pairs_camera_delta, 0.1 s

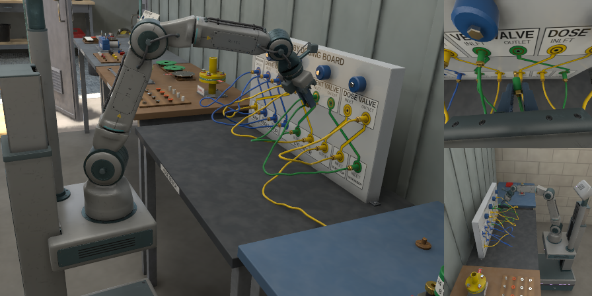R 266 -141 1317, 49 65 58, 48 36 -80, 16. Base. Camera 604, 4 -93 -37

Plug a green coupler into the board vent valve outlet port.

position x=+17 y=+0 z=+8 rotation rx=-0.2 ry=+3.9 rz=+1.3 grip=-16 | base forward=+0 left=+0 turn_left=+0.0
